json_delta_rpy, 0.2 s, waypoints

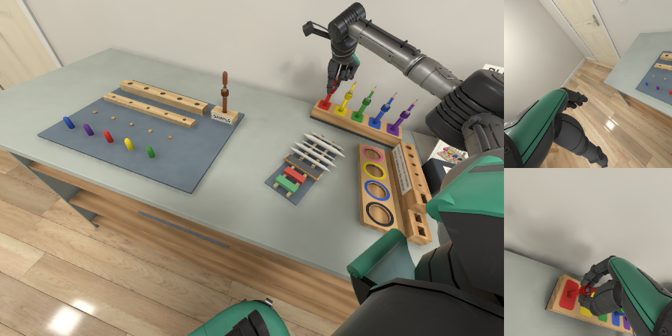R 547 -644 914, -11 -5 -99, 36 -93 1, 14, tips 16 33 124, 24 60 125, 7 64 126, -9 40 61, -21 40 55. L 485 287 1290, 0 0 -100, -95 -30 0, 96, tips 15 12 123, 21 -106 124, 4 -106 125, -13 -107 122, -28 -104 102. Base. Head -32 39. Camera 163 -46 1214, 51 -42 -76, -52 -84 11

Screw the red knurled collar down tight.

{"right": {"position": {"x": -0.5, "y": 1.8, "z": 1.3}, "rotation": {"roll": -0.1, "pitch": 0.3, "yaw": -17.2}, "grip": 0.01, "thumb": {"thumb_x": -0.3, "thumb_y": 11.0, "thumb_z": -3.0}, "index": {"index_x": -1.0, "index_y": -5.1, "index_z": -1.7}, "middle": {"middle_x": -0.4, "middle_y": -7.9, "middle_z": -2.9}, "ring": {"ring_x": 0.0, "ring_y": 0.0, "ring_z": -2.1}, "little": {"little_x": 0.0, "little_y": -0.1, "little_z": -1.8}}, "left": {"position": {"x": -0.3, "y": 0.5, "z": 0.0}, "rotation": {"roll": -0.1, "pitch": 0.0, "yaw": 0.0}}, "base": {"forward": -0.2, "left": 0.0, "turn_left": 0.0}, "head": {"pan": 0.0, "tilt": -0.1}}
